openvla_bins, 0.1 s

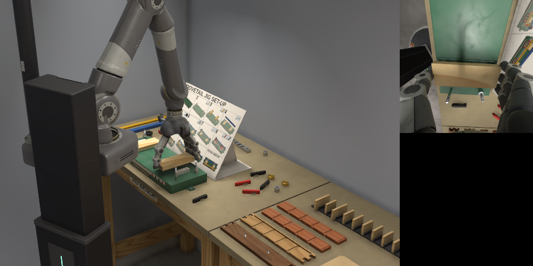R -97 96 2161, -1 92 40, 81 -23 55, 145, tips 0 -85 177, 30 83 179, 0 83 178, -30 83 179. Base. Camera 1053, 0 -91 -40

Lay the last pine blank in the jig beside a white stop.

128 130 128 127 128 127 217 128 128 128 128 128 128 128 128 128 128 128 128 128 128 128
